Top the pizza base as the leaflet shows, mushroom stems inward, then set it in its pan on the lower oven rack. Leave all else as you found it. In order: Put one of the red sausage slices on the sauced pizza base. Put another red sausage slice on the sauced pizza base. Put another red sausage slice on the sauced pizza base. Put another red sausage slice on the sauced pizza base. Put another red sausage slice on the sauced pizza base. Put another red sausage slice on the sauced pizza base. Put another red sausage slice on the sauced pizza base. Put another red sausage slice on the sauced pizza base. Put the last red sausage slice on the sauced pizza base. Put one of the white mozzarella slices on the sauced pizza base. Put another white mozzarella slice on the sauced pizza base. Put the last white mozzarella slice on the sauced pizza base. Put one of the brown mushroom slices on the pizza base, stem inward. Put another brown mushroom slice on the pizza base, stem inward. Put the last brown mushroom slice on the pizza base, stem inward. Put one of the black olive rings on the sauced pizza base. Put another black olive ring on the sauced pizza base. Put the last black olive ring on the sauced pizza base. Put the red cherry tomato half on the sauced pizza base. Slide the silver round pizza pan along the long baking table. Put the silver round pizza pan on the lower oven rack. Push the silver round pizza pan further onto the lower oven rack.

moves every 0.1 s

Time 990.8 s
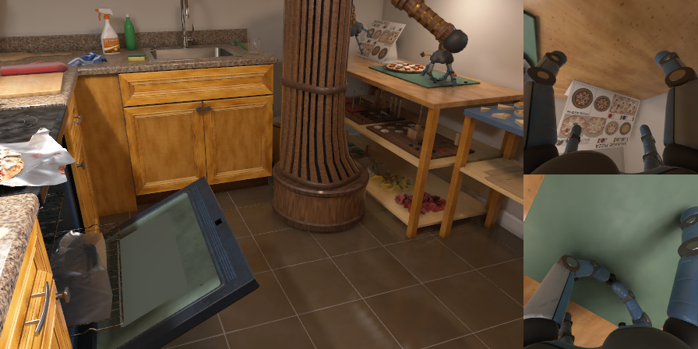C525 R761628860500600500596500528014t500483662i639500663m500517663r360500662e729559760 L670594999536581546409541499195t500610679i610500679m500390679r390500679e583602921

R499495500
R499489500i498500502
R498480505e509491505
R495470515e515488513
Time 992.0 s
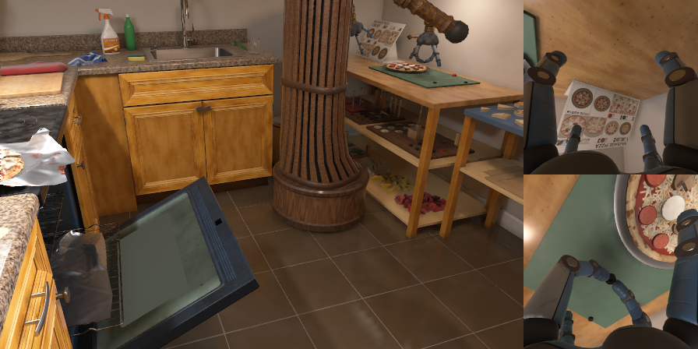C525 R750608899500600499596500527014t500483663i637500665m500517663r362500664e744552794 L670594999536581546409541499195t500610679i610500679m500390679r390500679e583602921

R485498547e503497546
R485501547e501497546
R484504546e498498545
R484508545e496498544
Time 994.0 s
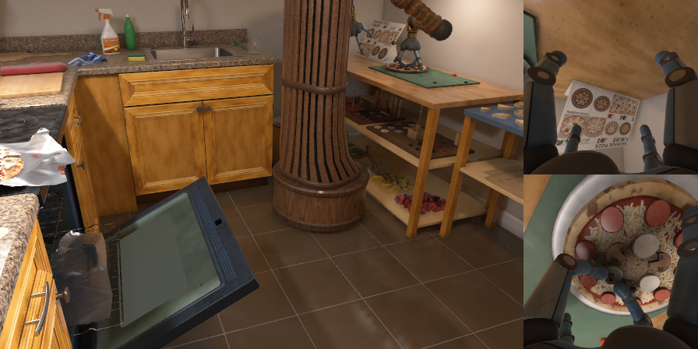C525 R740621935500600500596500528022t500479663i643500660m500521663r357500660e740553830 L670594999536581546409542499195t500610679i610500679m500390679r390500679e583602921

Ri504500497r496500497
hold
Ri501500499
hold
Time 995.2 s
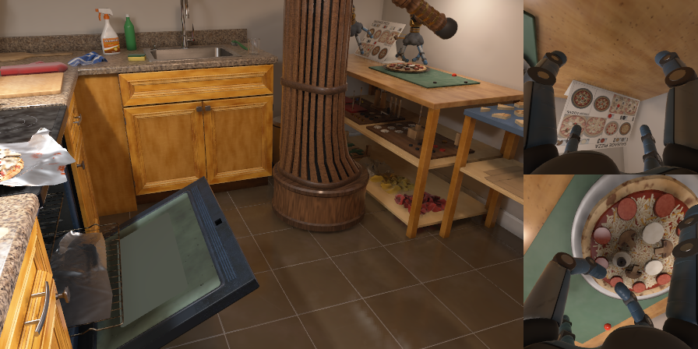C525 R741611926501600501595499532028t500477663i644500660m500524663r354500658e743551824 L670594999536581546409542499195t500610679i610500679m500390679r390500679e583603921

R506489450500494501500e506501455
R507495448499495501500i503500497e504501453
R507497448499495501500e501502453
R507499448499495501500e498502453
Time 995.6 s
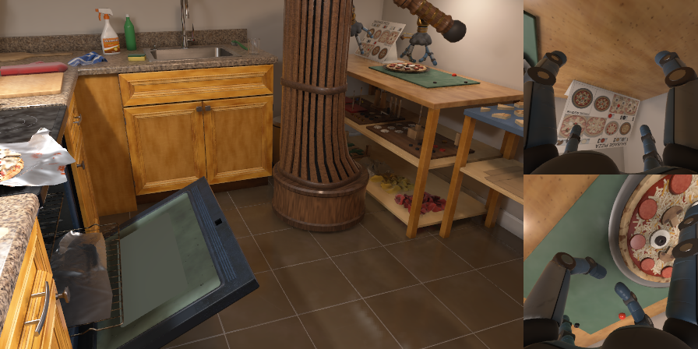C525 R744609903500600501592499540028t500476663i643500660m500524663r354500658e745552802 L670594999536581546409542499195t500610679i610500679m500390679r390500679e583603921

R507500448499495500500e495501453
R506502448499495500500e493500453
R506504448499495501500e491499453
R507505448499494501500i504500496
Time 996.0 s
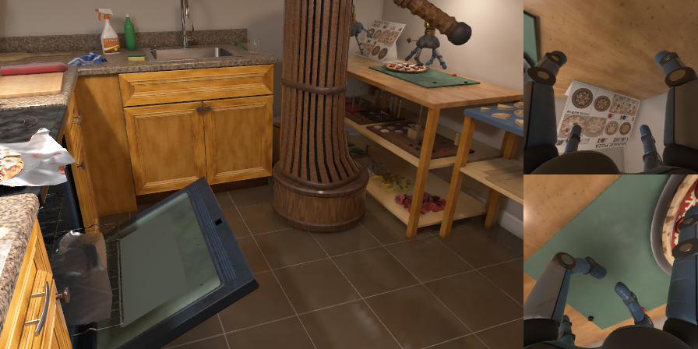C525 R747610880500600501588499548028t500476663i643500660m500524663r354500658e741552779 L670594999536581546409542499195t500610679i610500679m500390679r390500679e583602921

R507505448499494500500
R507506449499495500500
R506508450499495500500e484494457
R505509455499495500500e485492462
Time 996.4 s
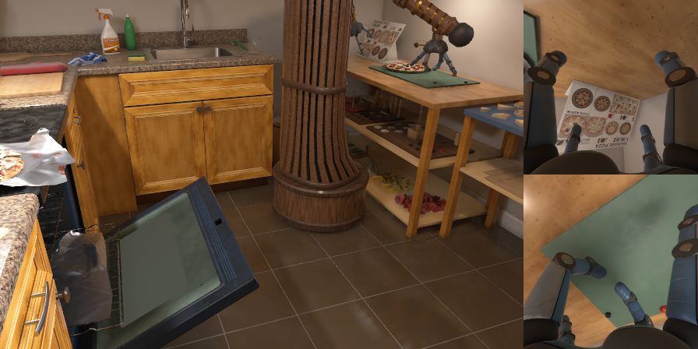C525 R750614858501600501584499555028t500476663i643500660m500524663r354500658e733551757 L670594999536581546409542499195t500610679i610500679m500390679r390500679e583602921

R504509462499496501500
R503510472499497501500
R502511481499497500500
R500508490
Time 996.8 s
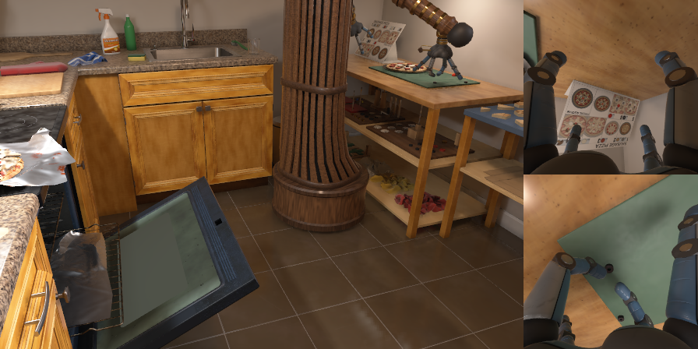C525 R752619847500600500580500559028t500476663i643500660m500524663r354500658e726550746 L670594999536581546409541499195t500610679i610500679m500390679r390500679e583602921

R499503497
R499500500
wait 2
R499499500
hold
R499499501
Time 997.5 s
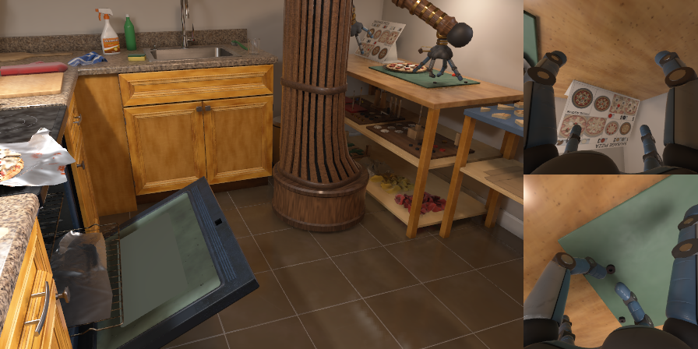C525 R752620846500600500581500559028t500476663i643500660m500524663r354500658e726550745 L670594999536581546409541499195t500610679i610500679m500390679r390500679e583602921

hold
hold
hold
R499507500
R499515500
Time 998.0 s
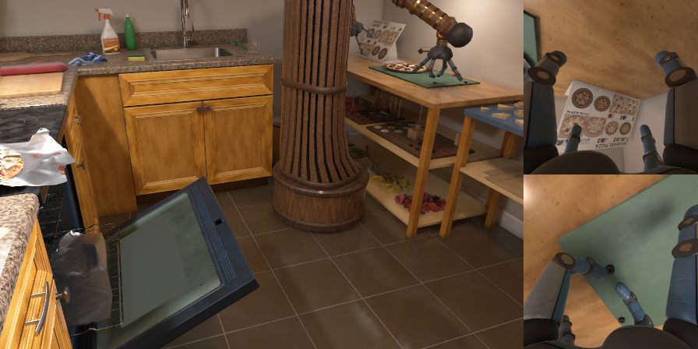C525 R752621847500600500581500559028t500476663i643500660m500524663r354500658e726550746 L670594999536581546409541499195t500610679i610500679m500390679r390500679e583602921

R499517500
R498513500t500502500i503500498m500497500
R499508500t500505500m500495500
R499504499m500495500
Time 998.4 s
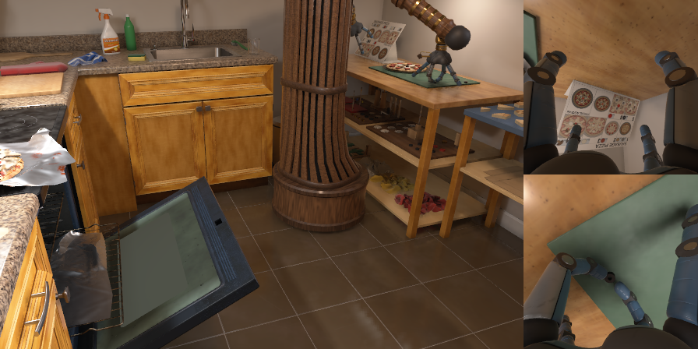C525 R752627847500600500581500559024t500479663i645500659m500522663r354500658e724553746 L670594999536581546409541499195t500610679i610500679m500390679r390500679e583602921

R498502499t500505500m500495500
R498500500t500505500m500495500
Rt500505500m500495500
Rt500500499i499500501m500498498r501500501
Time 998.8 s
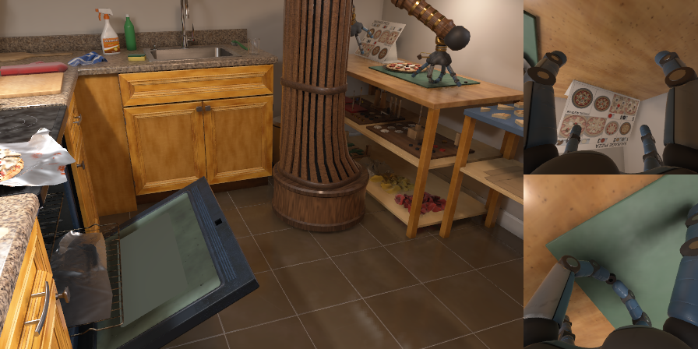C525 R752628846500600500581500559014t500484664i646500657m500518664r354500658e724553746 L670594999536581546409541499195t500610679i610500679m500390679r390500679e583602921

Ri495500504r503500502
Ri494500505r504500503
R499499500t500502499i494500505m500498499
Ri496500504r505500504
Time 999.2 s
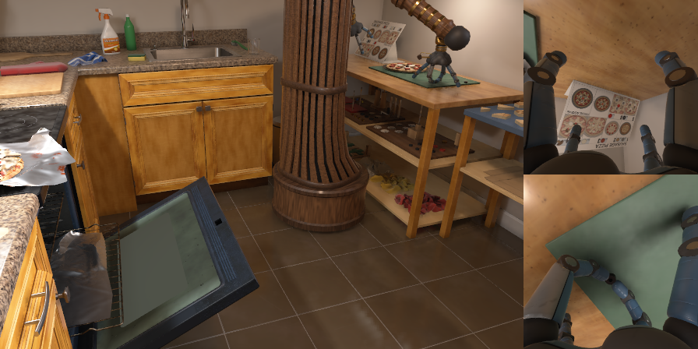C525 R752628847500600500581500559015t500482663i640500662m500517662r358500661e724553746 L670594999536581546409541499195t500610679i610500679m500390679r390500679e583602921

R499498500
R499492500
R499485502i501500499r502500502
R499475514e515491512
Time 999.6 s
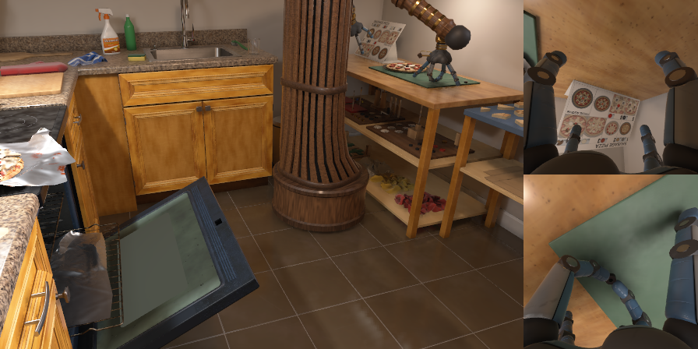C525 R752625847500600500581500559015t500483663i638500664m500517663r362500664e725552746 L670594999536581546409541499195t500610679i610500679m500390679r390500679e583602921

R499468529e524490525
R499471541e528494539
R499479549r499500499e527497547
R498484553e525498552
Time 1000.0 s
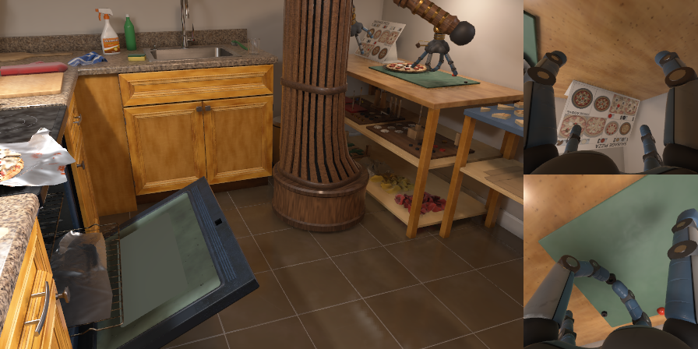C525 R752613863500600500581500559014t500483663i637500665m500517663r363500665e736549761 L670594999536581546409541499195t500610679i610500679m500390679r390500679e583602921

R498487554e522498553
R498490555r501500501e519497554
R498492554e516496554
R498494554e513495554
